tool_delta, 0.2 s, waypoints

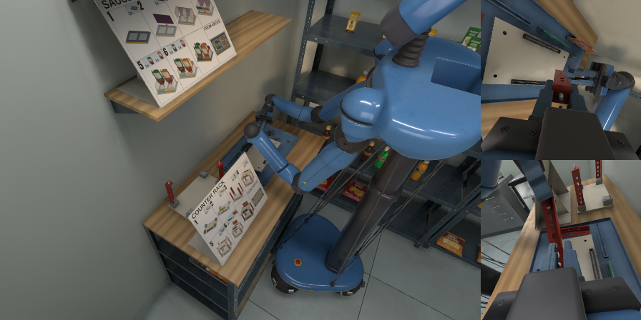R 130 997 1171, -33 34 -88, -91 15 40, 13. L 97 946 1077, 12 72 68, 19 -69 70, 28. Base. Camera 1984, 2 73 69, 100 -2 0

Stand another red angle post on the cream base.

R492492479495494503500 L500500499500500500472 B500500500
